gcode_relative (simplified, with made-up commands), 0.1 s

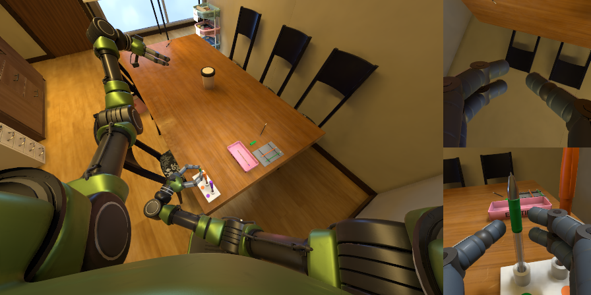R 378 140 93, 56 -83 0, -83 -56 0, 22, tips 0 -20 145, 12 19 147, -12 19 146. L 803 336 379, 20 -83 -52, 89 38 -26, 17, tips 0 18 145, 12 -16 147, -12 -17 147. Base. Camera 104 9 741, 54 5 -84, 9 -100 0

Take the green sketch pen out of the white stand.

T1 G91 G1 X0.0 Y0.0 Z0.0 A0.0 B0.0 C0.0 S13.6
T2 G91 G1 X0.0 Y0.0 Z0.0 A0.0 B0.0 C0.0 S17.3
